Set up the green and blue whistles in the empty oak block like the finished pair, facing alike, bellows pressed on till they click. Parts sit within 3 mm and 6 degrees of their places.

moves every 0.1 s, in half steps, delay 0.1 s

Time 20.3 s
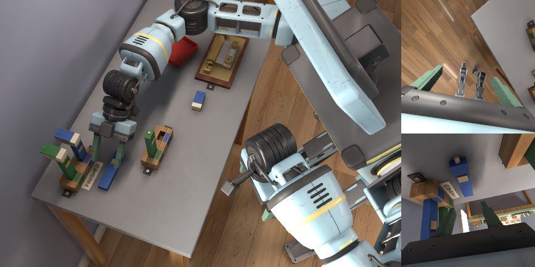C560 R440768378477570433594500467056e498726477 L534727341499600500464500593110e580688281

R503530503501500499500
R503538503503500500500
R501536501501500501490
R503538500
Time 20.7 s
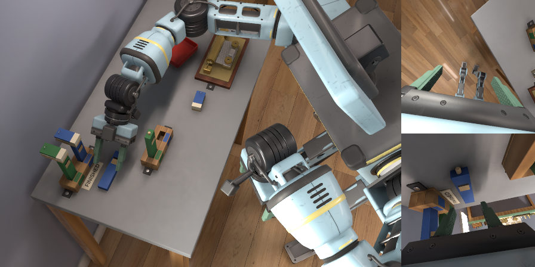C560 R441774379477571434594500467055e498728477 L534727341499600500464500593110e580688281

R504536501
R503532503
R501524501
R500514500
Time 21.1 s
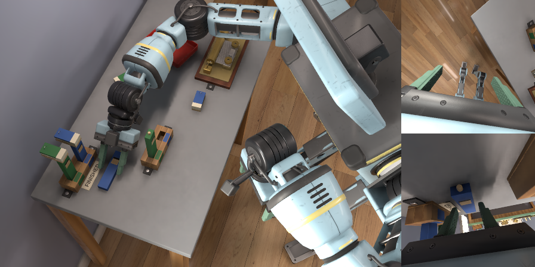C560 R442781379477571434594500467046e498732478 L534727341499600500464500593110e580688281

R500504500
hold
R500500500501500499460
R500500500501500499460
R500500500500500500460
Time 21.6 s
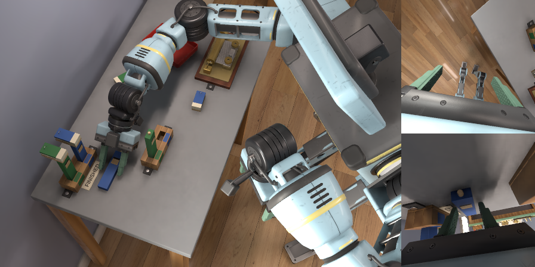C560 R442783379477571434594500467045e498733477 L534727341499600500464500593110e580688281

R500500500500500500469
hold
hold
R500468500e500476506
R500432500
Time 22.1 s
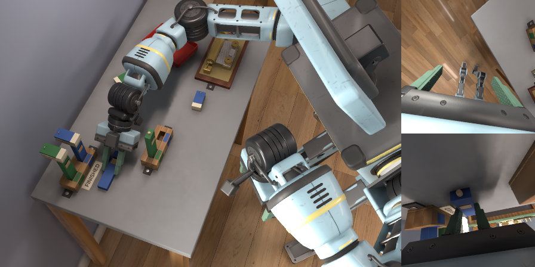C560 R442782379477572434594500467028e498731478 L534727341499600500464500593110e580688281

R503404500
R504400501
R504402501504494499500
R509416503511488497500
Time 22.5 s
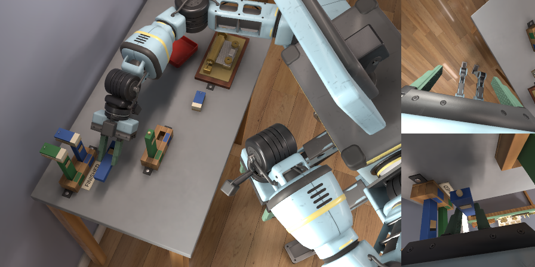C560 R442762379477572434594500467028e498722478 L534727341499600500464500593110e580688281

R513432501518482496500
R517444503523476494500
R520448505525474494500
R521450507527474496500
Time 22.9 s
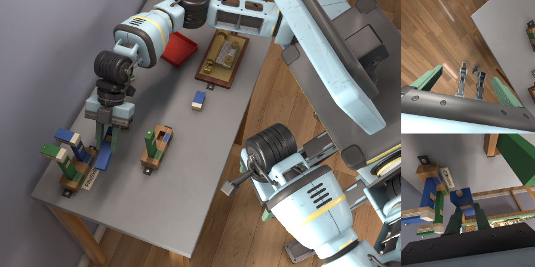C560 R444749380487580441598500479028e497715473 L534727341499600500464500593110e580688281

R524454507528472497500
R528456508528472500500
R533458507527474501500
R535460510527474501500
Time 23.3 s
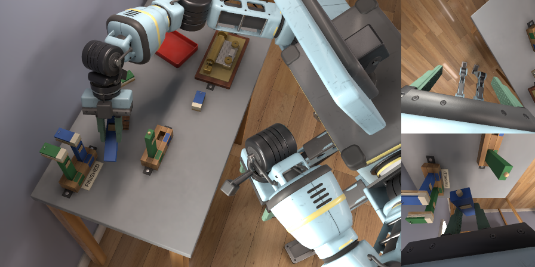C560 R449739381500590457600500499028e498706462 L534727341499600500464500593110e580688281

R541464510528474503500
R544470509527474504500
R548476511526474505500
R550480512526474505500e511468489
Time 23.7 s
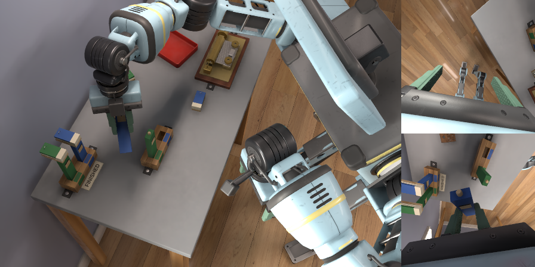C560 R458731383504597476598500519028e500698456 L534727341499600500464500593110e580688281

R550484512527474507500e514466491
R550488512526474508500
R550492515526474511500
R548494519526474511500
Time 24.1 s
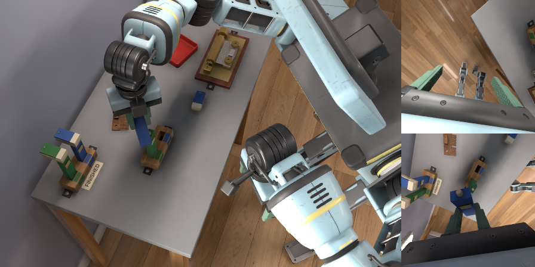C560 R470728386501600498592500540028e503691454 L534727341499600500464500593110e580688281

R547498526524474513500
R541504532523474514500
R530516538523474514500
R516526541523474514500
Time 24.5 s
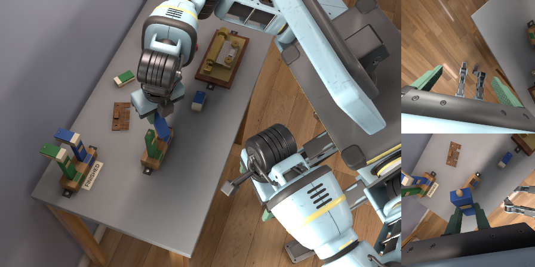C560 R478727391491599512583501555028e504688456 L534727341499600500464500593110e580688281

R505534541521474515500
R496538538520474517500
R493544533519474518500
R493548524517474520500
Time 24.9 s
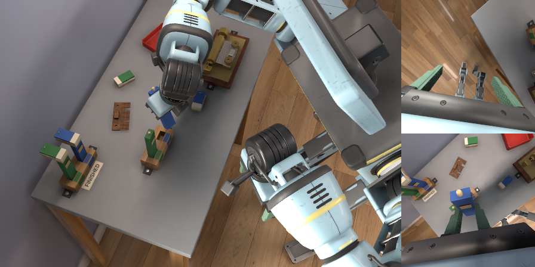C560 R480734400476594524571500571028e503688462 L534727341499600500464500593110e580688281

R493548518516474521500
R493548513516474521500
R492550509514474522500e497506500
R492550506514474522500
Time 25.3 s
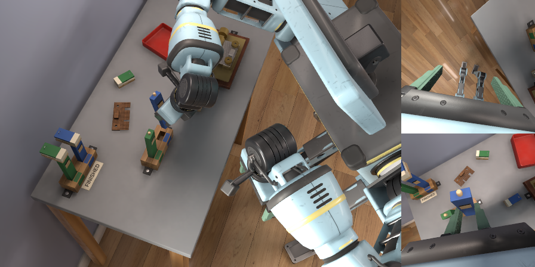C560 R479744404456585529555500583028e502691464 L534727341499600500464500593110e580688281

R493546501512476523500
R494544500509478520500
R496538499507482515500
R497532500506486511500
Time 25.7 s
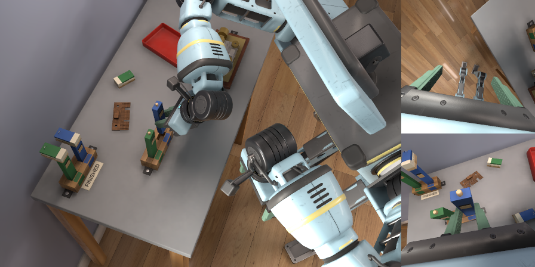C560 R477756404437573525538500593028e501694463 L534727341499600500464500593110e580688281

R499518499
R500506500
hold
hold
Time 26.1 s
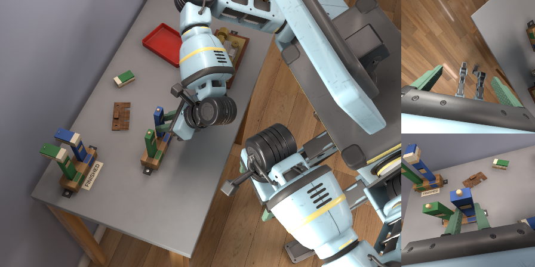C560 R477759404433570524533500594028e501695463 L534727341499600500464500593110e580688281

R497506500499500501500
R497514500
R497516500
R500514500
R500512500
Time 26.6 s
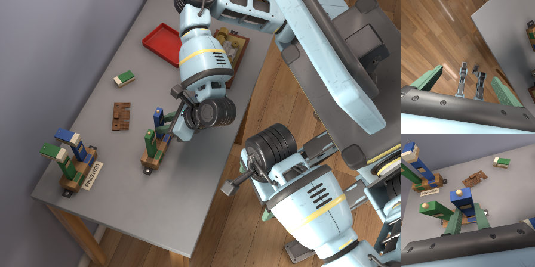C560 R477761404433570523533501594028e500696462 L534727341499600500464500593110e580688281

R500514500
R500520500
R500524500
R500526500501500501500
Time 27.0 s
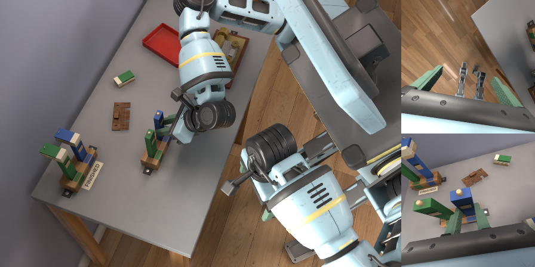C560 R477765404433570523533501594028e499699461 L534727341499600500464500593110e580688281

R500524500
R499520501
R497514500
R499508499
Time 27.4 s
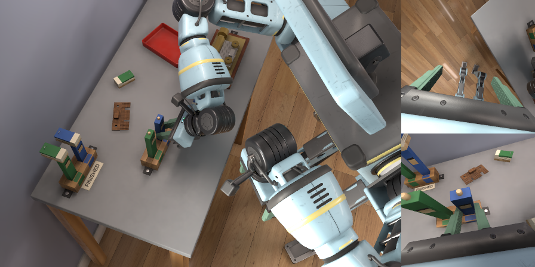C560 R477770404432570524533500594028e499702460 L534727341499600500464500593110e580688281

hold
R499502501
hold
R499502501500500500514
hold
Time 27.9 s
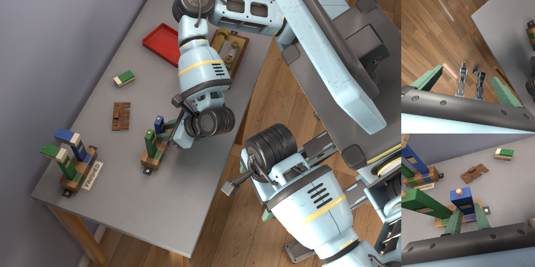C560 R477770404432570524533500594028e498702460 L534727341499600500464500593110e580688281

hold
hold
hold
hold
